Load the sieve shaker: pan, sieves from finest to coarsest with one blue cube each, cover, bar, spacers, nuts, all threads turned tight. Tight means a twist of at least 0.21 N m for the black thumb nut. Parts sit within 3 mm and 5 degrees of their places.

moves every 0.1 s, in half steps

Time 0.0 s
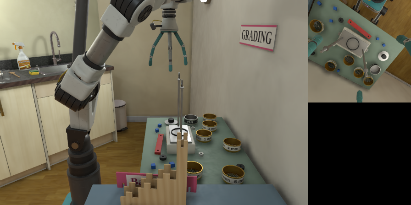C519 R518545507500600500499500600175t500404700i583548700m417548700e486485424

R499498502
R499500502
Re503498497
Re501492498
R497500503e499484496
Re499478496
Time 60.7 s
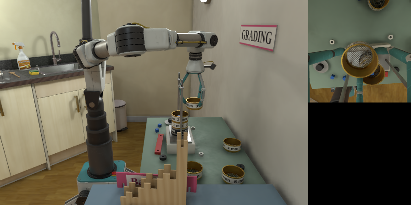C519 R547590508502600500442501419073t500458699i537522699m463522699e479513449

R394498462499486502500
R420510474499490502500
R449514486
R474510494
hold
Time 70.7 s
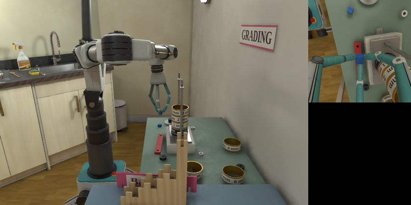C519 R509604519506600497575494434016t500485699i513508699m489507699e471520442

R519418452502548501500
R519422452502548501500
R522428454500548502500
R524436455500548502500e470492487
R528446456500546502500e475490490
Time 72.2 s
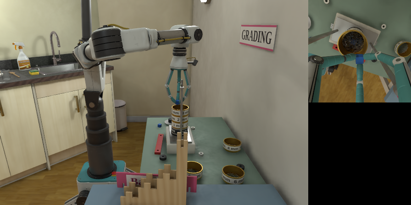C519 R528584496496600496480495402016t500485699i513508699m489507699e465515439

R521508518494548501500
R517510527494546501500
R512512532496544501500
R507514529496534501500
R503516522498524500500
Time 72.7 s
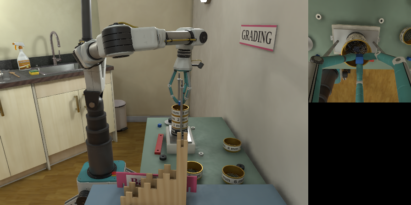C519 R532587501493600494451491413016t500485699i513507699m489507699e472513444

R499512513
hold
hold
hold
R497500505497500503500
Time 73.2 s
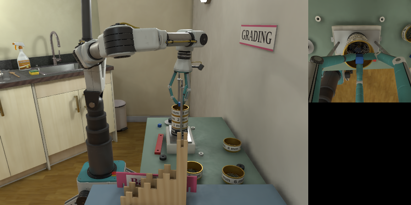C519 R531589502493600494448491415016t500485699i513507699m489507699e473513445

R495506505496500507500
R495518505496500507500
R497528503497500505500
R496532501
R496532501
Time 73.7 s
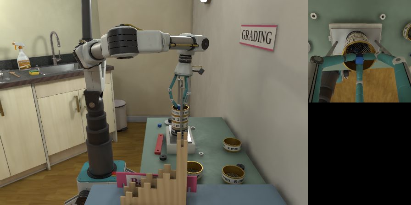C519 R531594502489599491449487415016t500485699i513507699m489507699e476514446

R497524503e502504501
R499516502t500506499i492494497m506497498
Rt500502499i497498499m502499499
Rt500499500i501500500m499500500
Rt500499500i501501500m499501500
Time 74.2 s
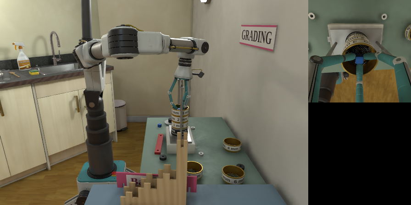C519 R531597502489599491449487415019t500483699i514508700m488507699e476515446

Rt500498500i502501500m498501500
R497498503
hold
Ri501500500m498501500
R499496502t500498500i502501500m496502500
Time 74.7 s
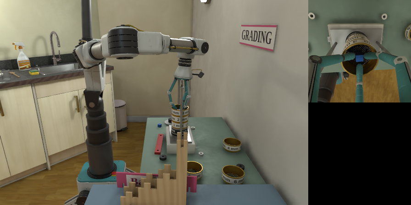C519 R531597502489599491449487415023t500481699i516509700m485508699e476515446

R499492502i502501500
R499486502
hold
R499490502
hold
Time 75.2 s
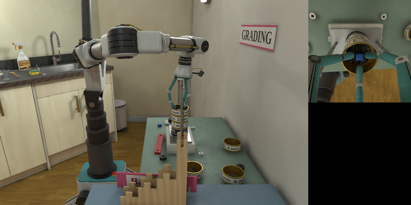C519 R531595502489599492449487415028t500480699i517510700m482510699e476514446

hold
hold
R497486503
R499474502
R500458502500498500500
R506452499500494500500
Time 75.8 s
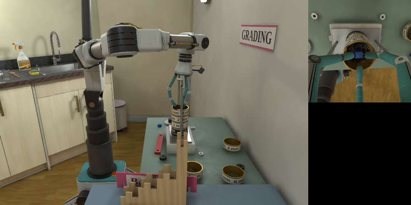C519 R531591502489599492449487415028t500480699i517510700m482510699e475513446

R521458493502484500500
R538470489504472501500
R552486485506462501500
R560498483506456501500
R561508481506452499500
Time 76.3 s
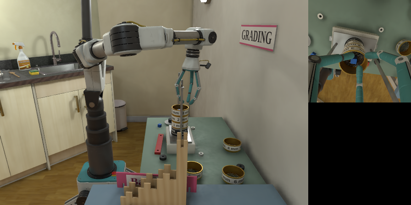C519 R541587499490599493470490405028t500480699i517510700m482510699e478512448

R561514481505452497500
R562520483505450497500e520508514
R560526483505452497500t500497500i503502500m497502500
R558532484503450497500
R556536486503452497500
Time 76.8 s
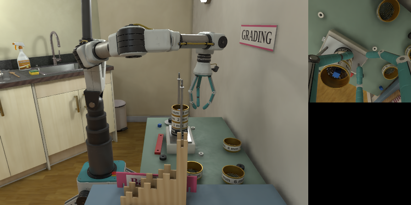C519 R554593495494600494506495400034t500477699i520512700m480512699e482514451

R554540487503452497500t500494500i506503500m495503500
R554540487505452497500t500497500i503501500m498501500
R554544487503450497500t500493500i506504500m494504500
R554544487503450495500t500497500i502501500m498502500
R553546489503450495500t500493500i506504500m493504500
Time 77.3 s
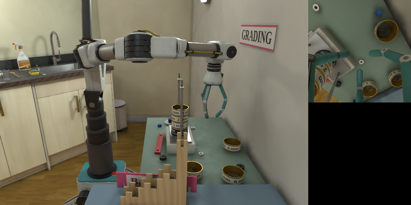C519 R567602492497600496540497409048t500469699i526515700m474515699e488520455

R553548489503452495500t500498500i502501500m498501500
R552548487503452495500t500493500i506504500m494503500
R552550487503452495500t500498500i502501500m498501500
R551550490503450495500t500493500i507504500m493504500
R551550490501450496500t500498500i502501500m497501500
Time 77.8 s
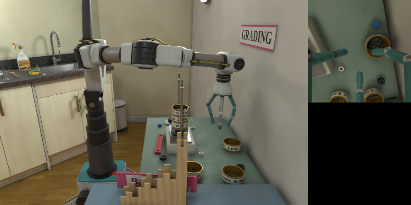C519 R578613490501600498570498428065t500461699i533519700m467519699e494526460

R551548490501450494500t500493500i506504500m494504500
R551550490501452494500t500490500i509505500m491505500
R549548488501454494500t500487500i511506500m489507500
R545544489499458494500
R535534493499466496500m496502500
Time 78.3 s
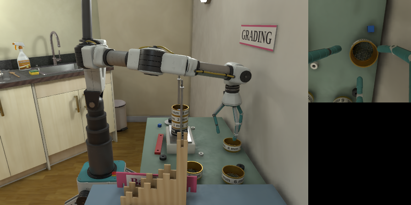C519 R589624487504600500590496456092t500447699i545526700m455526699e499534467

R524524496499476496500
R512512499500486498500
hold
hold
hold
hold
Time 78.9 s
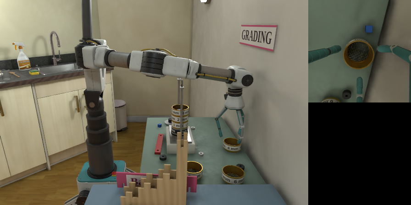C519 R592627487505600500593495464092t500447699i545526700m454526699e501537470

R496504501
R496514501
R494530501
R497540503
R497538503
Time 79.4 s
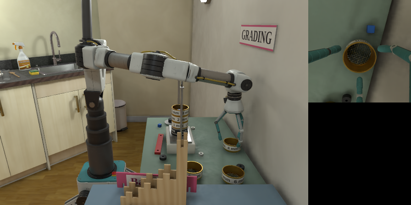C519 R592632486505600500593495463092t500447699i545526700m454526699e502539470

R499528502
R496514501
hold
hold
Rt500503500i498499500m503499500
R499498502t500509500i493496500m507496500
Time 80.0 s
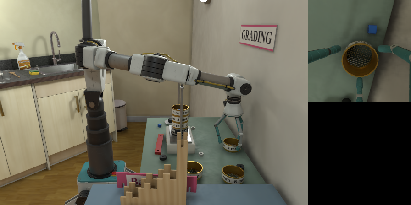C519 R592635486505600500593495463092t500448699i545526700m455526699e502541470

Rt500512500i490494500m510494500
Rt500512500i490494500m510494500
Rt500505500i493496499
Rt500512498i483490497m516490497
Rt500520496i473484493m526484494
Ri473484493m527484493
Rm527485494
Rt500519496
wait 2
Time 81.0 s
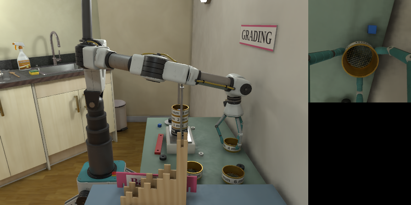C519 R592636486505600500593495463073t500458699i538522700m462522699e502541471

R497484503
R494472501
R484454504500508500500e493472487
R473442507500518500500
R459432510500530500500
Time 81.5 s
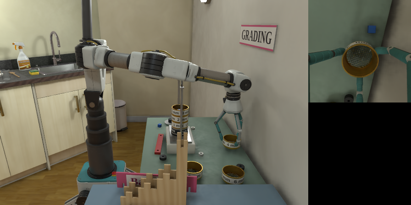C519 R590630487505600500591495460073t500458699i538522700m462522699e500537468

R448428513500540502500
R443428512502544501500
R444428514502546501500
R448430515500546502500
R450430516500548502500
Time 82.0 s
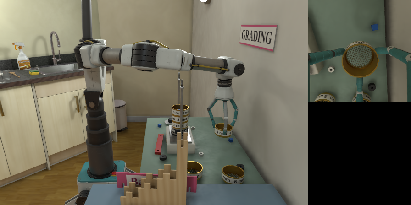C519 R580616489505600499575496434073t500458699i538522700m462522699e493527459

R452432516500548502500
R454432515500548502500
R454432515500546502500
R454432515500546502500
R454432515500546502500
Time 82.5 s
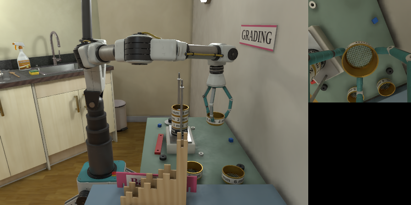C519 R570602492503600498548496412073t500458699i538522700m462522699e487521454

R455432517500548500500m528486494
R455434517500548500500e479470489
R453438518500548500500e479470489
R448440517500546502500
R447444517500546502500
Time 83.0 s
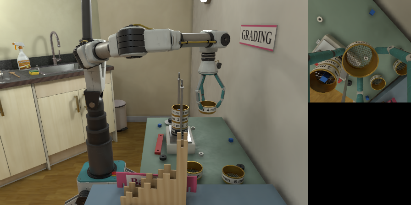C519 R561589495502600497515496401073t500459699i538522700m463523699e482514451

R442452516499546502500
R441460519498548500500t500518497i472485493m527485493
R435470520498548500500
R431478521500548500500
R425488520500546500500
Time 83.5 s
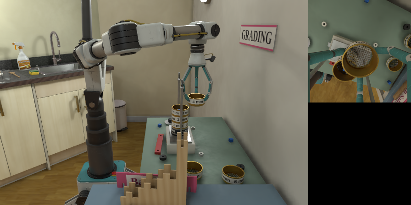C519 R548581498501600495480496402073t500459699i538522699m463522699e476511447

R425494520498546500500
R425502520498544500500e468500479
R431508519499540502500
R448512515500530502500
R466514510500520502500
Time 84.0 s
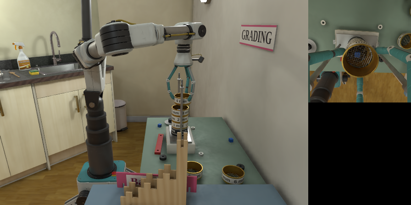C519 R533582502499600495452495412073t500459699i538522699m463522699e470511443

R483510506
hold
hold
hold
R499502502
R499508504498500499500
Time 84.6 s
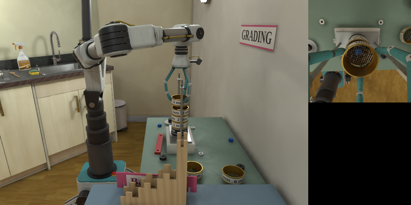C519 R531584502498600495448495415073t500459699i538522699m463522699e470512443

R499512504
R497512505
R497514505
R497514503
R499512502
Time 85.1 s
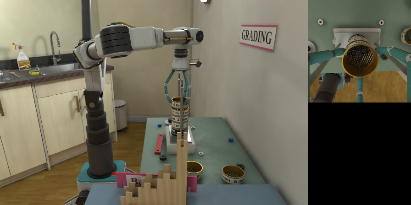C519 R531587502499600494448494415073t500459699i538522699m463522699e470513443

R499508502t500514498i478489496m521489496
R499504502t500505499i493496499m507496499
Rt500499500i501500500m499500500
Rt500499500i501500500m499501500
Rt500498500i501501500m499501500
Rt500498500i501501500m498501500
Rt500494500i504502500m496502500
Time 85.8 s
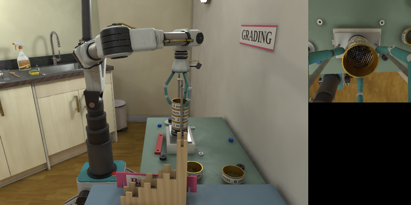C519 R532589502499600494448494415079t500456699i540524700m460524699e471514443

hold
Rt500496501i502501500m498501500
Rm499500500
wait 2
R499486502
R498472500
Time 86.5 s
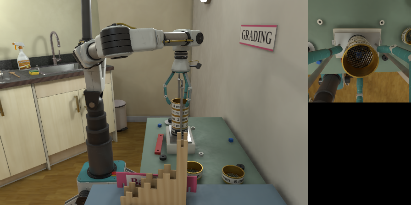C519 R531589502499600494448494415087t500450700i543525700m457525699e471514443

R498452500500498500500
R497438497500494500500t500503500i498499500m502498500
R496434484502482500500t500508500i493496500m507495500
R495436472502470500500t500512500i490494500m510494500e472490486
R490446467504460499500t500512500i490494500m510494500
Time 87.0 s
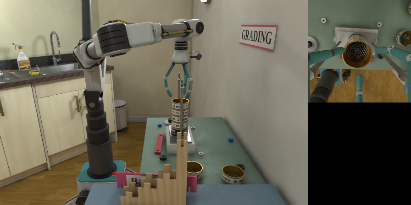C519 R531577500500600495456495411072t500458700i537521700m463521699e468511442

R484456475504454499500t500512500i490494500m510494500
R468470495504452499500t500512500i489494500m510494500
R454484515501452498500t500512500i489494500m510494500
R439510546501456496500t500506500i495497500m504498500
R427534571499460496500t500504500i495497500m504498500
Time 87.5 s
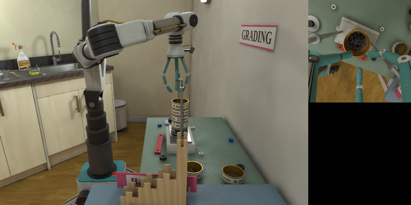C519 R525572500503600497488498401037t500476700i522513700m478513699e462512439

R427558590499464496500t500503499i497498499e507504504
R433572599498468499500t500509497i489493496m511494497e526500512
R444584600498472499500t500501500i499499500m501500500
R454594598498472499500t500497501i502501501m499500501
R464600595498472499500
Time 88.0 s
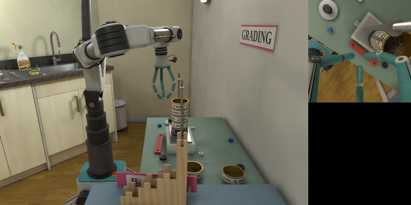C519 R512588519506600496512495401028t500480699i517510699m482511699e469512443

R471604592498472499500
R477606590498472499500e584518558
R481608589498472499500e588524567
R485610588498472499500
R488608587498472499500
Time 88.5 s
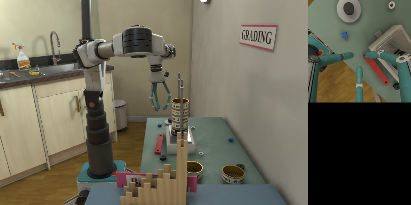C519 R508611538507600495532493405031t500478699i519511699m481511700e489516457

R494600578500474498500e573542581
R496586567500478498500
R496564550500484498500
R494544534500488498500
R498522519
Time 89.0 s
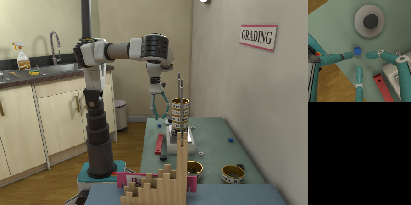C519 R507628551509599494546491411031t500478699i519511699m481511700e502523473

hold
hold
hold
R499506502
R499516502500502500500
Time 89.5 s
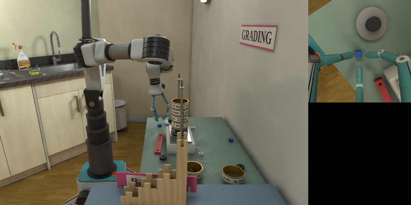C519 R507630552509599495547491412031t500478699i519511699m481511700e503524473

R498534500
R500544500
R500544500
R499534502
R499518502500500500500
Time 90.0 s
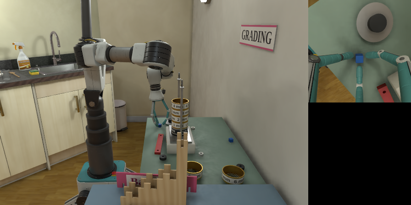C519 R508639551509599495546491412031t500478699i519511699m481511700e504529475

hold
hold
Rt500502500i498499500m503499500
Rt500508500i493496500m508496500
Rt500501500i498499500m502499500
Rt500506498i493496498m508496497
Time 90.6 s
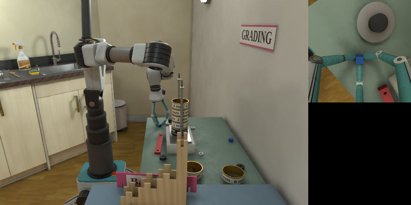C519 R507639551509599495546491412021t500483699i515509699m486508700e504530475

Rt500500501i501500500m503498500
Rt500502500i498498500m503498500
Rt500506498i492496498m506496498
Rt500507497i490495497m506496497
Rt500504499i493496498m505497498
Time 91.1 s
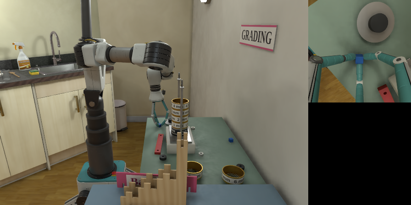C519 R507639551509599495546491412017t500484699i513508699m488507699e504530475

hold
Ri495495498
Ri495496498m505498499
hold
hold
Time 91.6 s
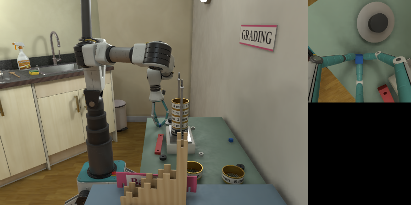C519 R507639551509599495546491412017t500483699i513507699m488507699e504530475

R499488502t500505498i494496497m505498498
R502474501
R516456498500506500500i493495497
R533442492500510502500m505497498
R560428483501518504500t500505499
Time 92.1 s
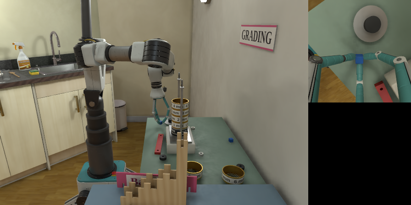C519 R510633551509599495544491410017t500484699i513508699m489507699e503527473

R583418478501524504500m506497498e476458471
R598412472501528504500
R605410468499530504500t500506498i492495497
R607410466499530506500
R606412462499530506500i492494497m506496497
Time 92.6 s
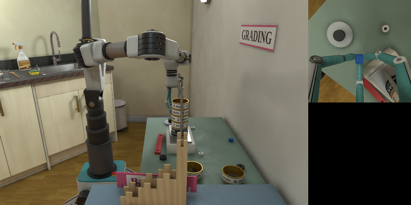C519 R530616545504600494526493404017t500484699i513508699m489507699e499519468

R602412454499530506500m507496497
R598410447499530504500i491494497
R586408438499530504500t500506498e486468493
R573404427499532504500
R545402415499534502500
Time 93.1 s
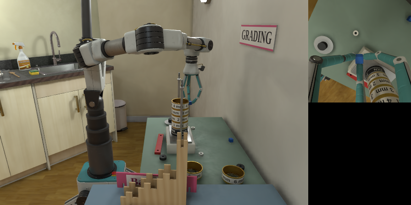C519 R550597533498600494504494400016t500484698i513507699m489507698e497513467

R518402407499538502500
R483412407499542502500
R455422410496546501500
R431444420496548501500
R416464428496548499500
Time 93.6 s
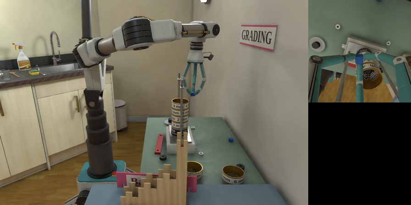C519 R547580513494600494473493404016t500484698i513507699m489507698e486508456

R415488438496544501500e427506436
R424502449496538501500e433510444
R444512466498528500500
R464516480498518500500
R482512492
